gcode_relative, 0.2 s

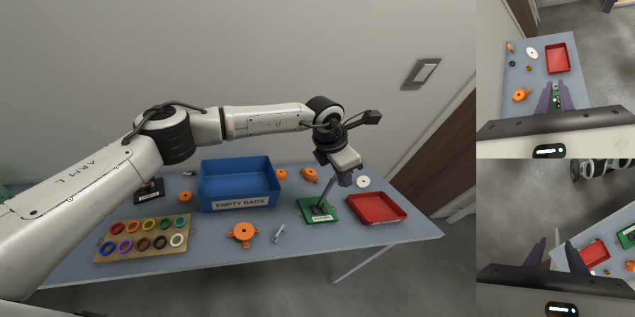R 421 -520 178, 0 0 -100, 38 93 0, 49. L 538 -217 170, 19 -54 -82, -94 -33 0, 16. Base. Head 13 40. Camera 153 19 522, 75 17 -64, 23 -97 0

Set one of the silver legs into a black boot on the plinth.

T2 G91 G1 X-0.2 Y-1.0 Z-47.5 A-0.1 B0.1 C-0.2 S6.5
